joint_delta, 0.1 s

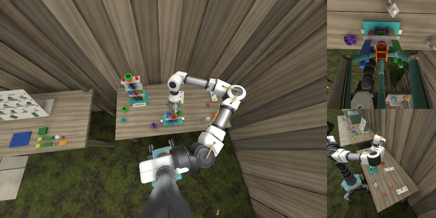R joints 107 51 -107 106 -65 94 -2, 383 -174 218, -41 4 -91, -54 -81 21, 24, tips 0 -25 199, 21 13 199, -5 3 194. Torso joints 283. Base. Camera 112 -21 1082, 35 -8 -93, -23 -97 0

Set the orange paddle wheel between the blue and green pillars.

R494500498499494494498486t500515496i484481492m501499499 B500500500
